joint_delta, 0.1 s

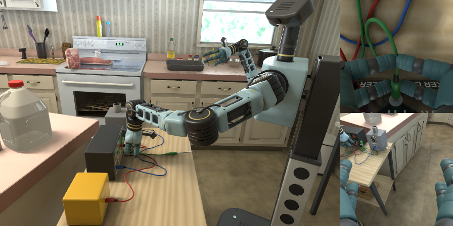R joints 20 39 27 122 -88 89 -108, 464 -270 343, 60 72 -36, 76 -65 -4, 112, tips 19 -66 131, 19 66 131, -19 66 131, -19 -66 131. L joints 56 62 -62 84 70 -81 -40, 519 406 21, 9 5 -99, -50 86 0, 0, tips 19 5 107, 19 -6 107, -19 -12 107, -19 11 108. Torso joints 699. Base. Camera -4 1040 567, 45 -81 -39, -87 -50 4

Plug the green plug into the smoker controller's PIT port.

R501500497498499499500500 L503493500487498500493500t500491493i500513489m500514490r500486489 B500500500
